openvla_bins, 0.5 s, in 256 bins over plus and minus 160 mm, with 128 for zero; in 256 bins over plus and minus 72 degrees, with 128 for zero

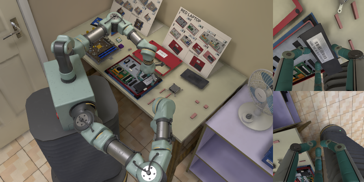R 108 213 1289, -1 61 79, -100 -2 0, 13, tips 0 -15 146, 13 7 146, -13 7 147. L 64 -73 1674, -1 62 78, 65 60 -47, 59, tips 0 48 147, 27 -17 145, -27 -18 145. Base. Camera 2136, 1 -61 -79

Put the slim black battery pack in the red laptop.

128 128 128 128 128 128 25 128 128 128 128 128 128 128 128 128 121 106 145 127 160 169 78 128 128 128 128 128 128 128 128 128 128 128 128
